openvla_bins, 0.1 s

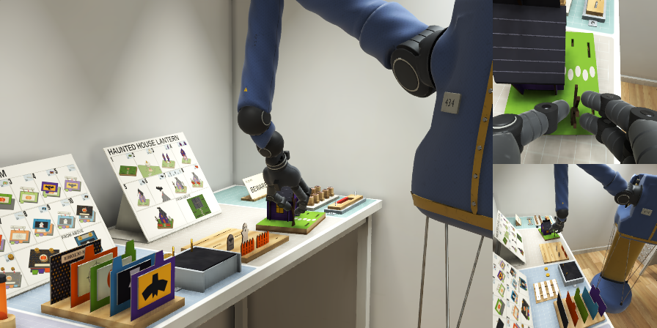R 138 124 2190, 28 68 67, 92 2 -40, 13, tips 0 -18 176, 15 17 178, -15 17 178. Base. Camera 551, 0 -99 -17

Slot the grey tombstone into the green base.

128 120 126 128 128 129 21 128 128 128 128 128 128 128 128 128 128 128 128
